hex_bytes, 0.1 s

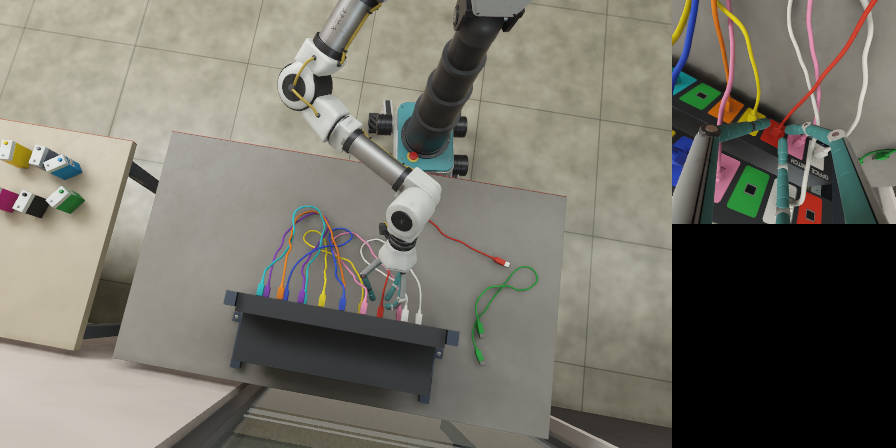R 120 1117 35, -9 81 -58, 98 -1 -17, 23, tips 0 -30 200, 7 4 199, -14 6 201. Base. Camera 1218, 0 98 20, 100 0 0

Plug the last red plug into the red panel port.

79E801719800800800E4E800800800800800800800800800800800800
